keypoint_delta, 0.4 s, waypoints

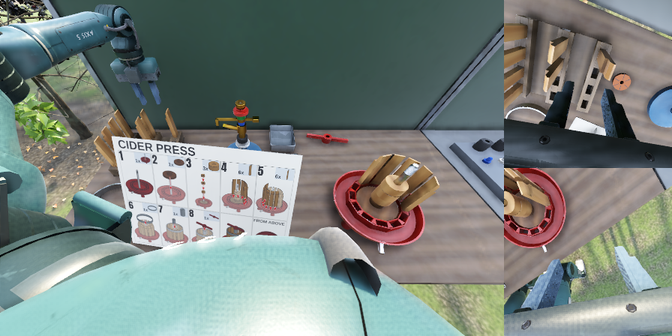R 478 224 65, 10 96 25, 93 0 -37, 66. L -337 326 563, -1 100 0, 99 1 11, 36. Base. Head 22 50. Camera 535, 0 77 64, 100 0 0

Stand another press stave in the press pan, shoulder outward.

R500500500 L500500500 B475557479 E500500
